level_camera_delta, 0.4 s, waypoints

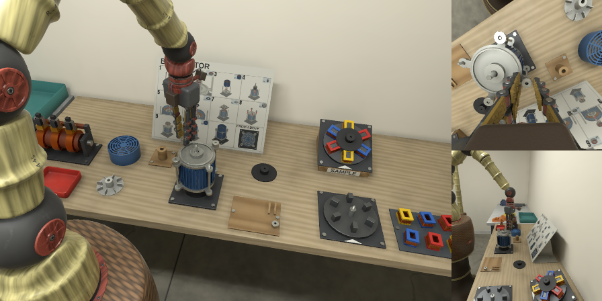R -99 632 783, 0 100 0, -81 0 58, 26. Base. Camera 1614, 3 66 75, 100 -4 0

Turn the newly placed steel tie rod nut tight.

R500501501501500500490 B500500500
